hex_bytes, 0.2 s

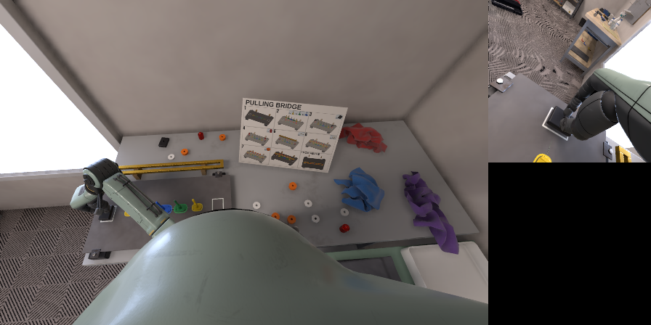R -536 739 256, -1 100 -2, -100 -1 -8, 0, tips 20 43 148, 22 67 150, 8 53 78, -13 50 69. Base. Head -10 58. Camera 822, 0 84 54, 100 0 0

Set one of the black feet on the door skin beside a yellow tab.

7FA7FF8518017FE7F4FFF800800800800800800800800800800800800800800800800800
